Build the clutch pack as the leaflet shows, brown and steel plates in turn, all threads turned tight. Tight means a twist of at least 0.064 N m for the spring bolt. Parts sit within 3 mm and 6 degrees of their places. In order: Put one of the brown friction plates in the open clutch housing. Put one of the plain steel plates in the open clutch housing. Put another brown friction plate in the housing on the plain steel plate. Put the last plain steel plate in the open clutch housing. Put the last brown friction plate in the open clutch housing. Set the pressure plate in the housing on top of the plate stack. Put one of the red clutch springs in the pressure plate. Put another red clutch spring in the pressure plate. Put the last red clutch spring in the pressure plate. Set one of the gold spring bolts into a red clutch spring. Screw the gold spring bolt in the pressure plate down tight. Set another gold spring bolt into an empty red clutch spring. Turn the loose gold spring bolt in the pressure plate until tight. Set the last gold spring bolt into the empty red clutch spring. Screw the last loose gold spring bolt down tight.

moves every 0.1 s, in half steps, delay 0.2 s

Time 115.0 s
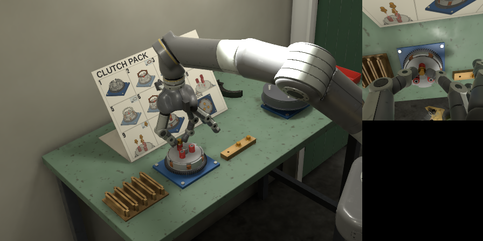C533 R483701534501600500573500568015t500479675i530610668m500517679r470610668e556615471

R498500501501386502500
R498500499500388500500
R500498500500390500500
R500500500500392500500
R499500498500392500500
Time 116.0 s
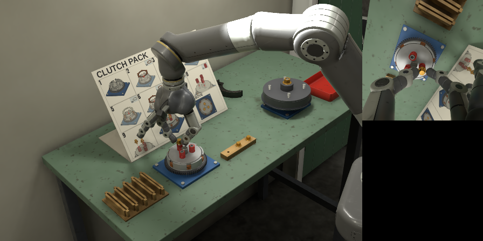C533 R483701534500600501404500527015t500480675i530613667m500519679r470612667e566606488

R500500500500396500500
R499500498500396500500
R501500498500398500500
R500500500500398500500e508496514
R502500499500398500500
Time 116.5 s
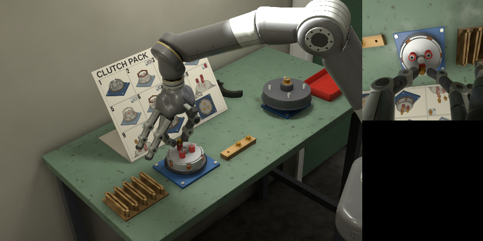C533 R483701534500600501425500433016t500480675i530613666m500519679r470612667e570604494

R500500500500398500500i500502498m500501500r500502498
R501500502500398500500i500503498r500503498
R500500500500398500500i500503498r500503498
R502500499500400500500t500499500i500502498r500503498
R502498499500432500500i500505496r500505496
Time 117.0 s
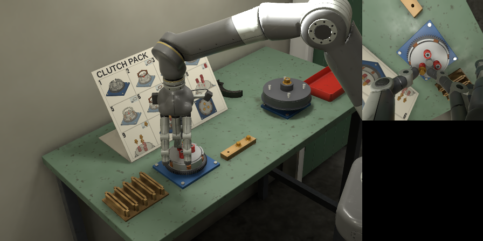C533 R483701534499600500524500403016t500480675i530616664m500520679r470615665e572603499

R500498500500474500500i500506495m500500499r500506495
R500500500i500506495r500506495
Rt500499501r500505496
Ri500503498
hold
